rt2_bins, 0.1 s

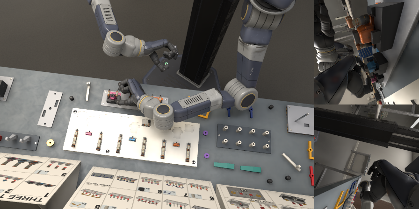R 247 36 93, 1 88 -47, -100 3 4, 19, tips 16 23 107, 17 71 108, 6 44 74, -10 40 66, -21 39 60. L 455 -72 51, 48 -76 -44, 85 53 1, 12, tips 18 -28 107, 18 -65 108, 6 -45 62, -10 -42 56, -22 -42 51. Base. Camera 705 274 1006, -30 -19 -93, -60 80 2

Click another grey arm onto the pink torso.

0 128 128 128 128 128 128 203 128 128 128 128 128 128 128 128 128 128 128 128 128 128 128 128 128 127 128 128 128 255 128 128 128 128 128 128 128 128 128 128 128 128 128 128 128 128 128 128
